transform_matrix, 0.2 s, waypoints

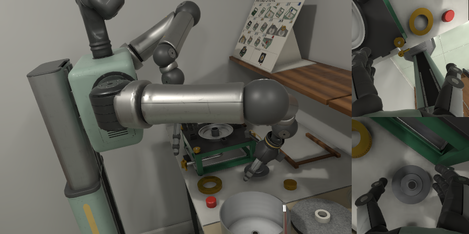R 487 -82 833, -27 46 -85, 76 64 10, 102, tips 0 -61 145, 23 59 147, 0 59 147, -23 59 147. L 258 -11 974, 1 0 -100, -51 -86 0, 126, tips 0 87 138, 23 -85 140, 0 -86 140, -23 -85 140. Base. Camera 134 -914 1448, 11 92 -38, 97 -19 -17
right matrix: -0.587 0.764 -0.267 0.487 0.620 0.637 0.457 -0.082 0.520 0.103 -0.848 0.833; gripper: 0.102; thumb: 0.000 -0.061 0.145; index: 0.023 0.059 0.147; middle: 0.000 0.059 0.147; ring: -0.023 0.059 0.147
left matrix: 0.859 -0.512 0.005 0.258 -0.512 -0.859 -0.002 -0.011 0.006 -0.001 -1.000 0.974; gripper: 0.126; thumb: 0.000 0.087 0.138; index: 0.023 -0.085 0.140; middle: 0.000 -0.086 0.140; ring: -0.023 -0.085 0.140
base: 0.000 0.000 0.000

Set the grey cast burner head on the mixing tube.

right matrix: -0.588 0.764 -0.265 0.487 0.621 0.637 0.457 -0.082 0.518 0.104 -0.849 0.830; thumb: 0.000 -0.060 0.145; ring: -0.023 0.060 0.147
left matrix: 0.859 -0.512 0.005 0.258 -0.512 -0.859 -0.002 -0.011 0.005 -0.001 -1.000 0.974
